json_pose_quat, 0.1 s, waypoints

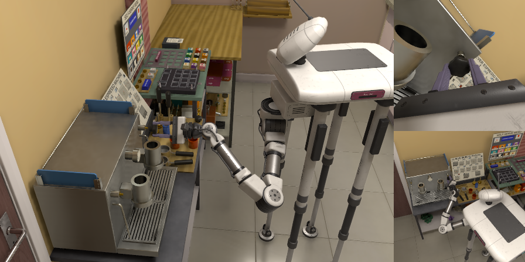R 763 27 293, 97 -24 -1, -11 -49 86, 39. Base. Camera 782 1364 1211, -12 -81 -57, -99 15 0
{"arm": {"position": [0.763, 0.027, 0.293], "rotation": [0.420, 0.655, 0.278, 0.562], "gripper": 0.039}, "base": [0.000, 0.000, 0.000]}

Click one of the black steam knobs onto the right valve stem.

{"arm": {"position": [0.768, 0.025, 0.295], "rotation": [0.432, 0.649, 0.282, 0.559], "gripper": 0.029}}
